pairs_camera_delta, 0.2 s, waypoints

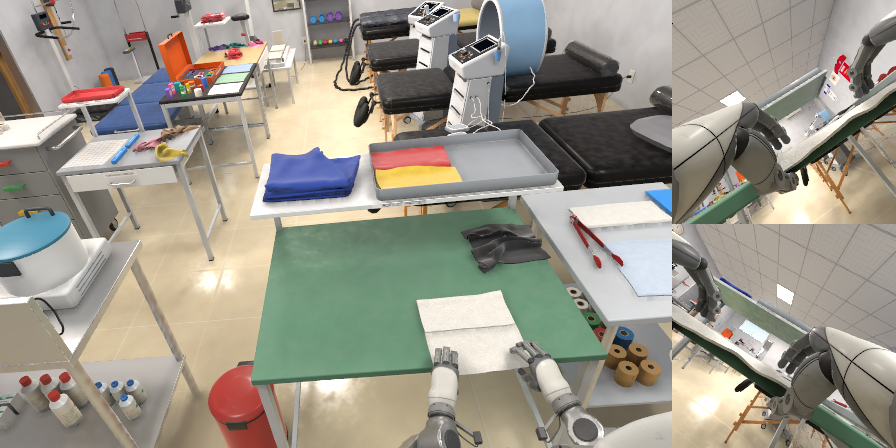R 496 372 1179, -17 -2 99, -22 -97 -6, 45, tips 13 19 134, 25 80 135, 6 80 136, -11 82 132. L 309 388 1187, 24 -6 97, -3 100 7, 46, tips 13 -19 134, 25 -81 136, 6 -81 135, -11 -81 131. Base. Camera 1028, -10 -81 -57

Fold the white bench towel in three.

R: position x=+0 y=-1 z=-1 rotation rx=-0.9 ry=+0.0 rz=-0.1 grip=-9 thumb thumb_x=+1 thumb_y=+4 thumb_z=+0 index index_x=+0 index_y=-5 index_z=+0 middle middle_x=+0 middle_y=-6 middle_z=+0 ring ring_x=+0 ring_y=-6 ring_z=+0 | L: position x=-1 y=+0 z=-2 rotation rx=-0.4 ry=+0.1 rz=+0.0 grip=-9 thumb thumb_x=+1 thumb_y=-4 thumb_z=+0 index index_x=+0 index_y=+6 index_z=+0 middle middle_x=+0 middle_y=+5 middle_z=+0 ring ring_x=+0 ring_y=+5 ring_z=+0 | base forward=-1 left=+0 turn_left=+0.0
